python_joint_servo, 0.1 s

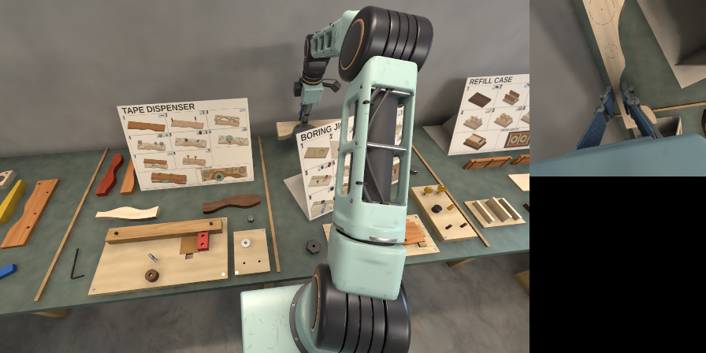R joints 16 47 12 70 -11 55 -91, 678 -100 147, 15 -2 -99, -99 3 -15, 16. Torso joints 430. Base. Camera -4 126 680, 62 -7 -78, -11 -99 0
arm.servo_j([0.280, 0.816, 0.217, 1.228, -0.185, 0.961, -1.583])
arm.gripper.move(0.016)
torso.move(0.430)
base.move(0.000, 0.000, 0.000)

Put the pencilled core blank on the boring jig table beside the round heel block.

arm.servo_j([0.238, 0.714, 0.216, 1.315, -0.187, 1.030, -1.529])
arm.gripper.move(0.000)
